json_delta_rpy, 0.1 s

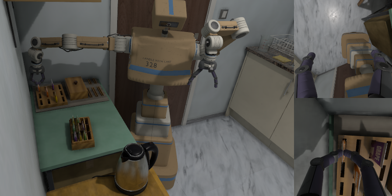R 81 -812 87, -16 -15 -98, -45 89 -7, 0, tips 0 -7 145, 0 7 146. L 352 208 339, 0 0 -100, 0 -100 0, 126, tips 0 75 146, 0 -74 147. Base. Camera 1469 -153 937, -84 5 -54, 0 99 10

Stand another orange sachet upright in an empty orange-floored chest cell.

{"right": {"position": {"x": -0.1, "y": -0.2, "z": 2.0}}}
